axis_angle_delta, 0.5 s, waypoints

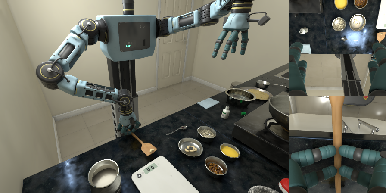R 322 -173 18, 2 6 -100, -9 99 6, 2, tips 19 -9 108, 19 9 108, -19 9 108, -19 -9 107. L 562 160 443, 0 0 -100, 0 -100 0, 112, tips 19 66 131, 19 -66 131, -19 -66 131, -19 66 131. Camera 862 -426 567, -73 48 -48, 55 84 -1

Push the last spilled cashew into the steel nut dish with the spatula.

right position: 7.6 12.2 1.6; rotation: -0.08 0.37 0.93 16.3; gripper: 0.0; thumb: 0.0 0.8 -0.6; index: 0.0 -1.4 -1.2; middle: 0.0 -1.4 -1.1; ring: 0.0 1.4 -1.4
left position: 0.1 0.1 0.0
